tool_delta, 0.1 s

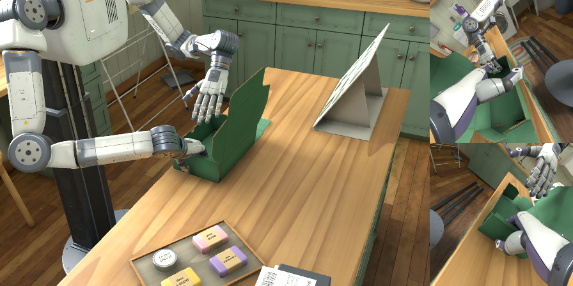R -104 799 1090, 7 99 14, 46 -16 88, 6, tips 15 38 123, 21 59 125, 4 59 124, -13 61 121, -27 60 109. L -43 704 1267, -4 100 2, 35 -1 94, 74, tips 91 -59 83, 27 -143 97, 4 -153 102, -18 -145 97, -40 -123 85. Base. Camera 1624, -2 55 84, 100 3 0

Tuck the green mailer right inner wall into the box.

R500500499500500500494t500505498i500495498m500498499r500500500l500499500 L501485492479494513501t500500500i500500500m500499500r500500500l500500500 B500500500
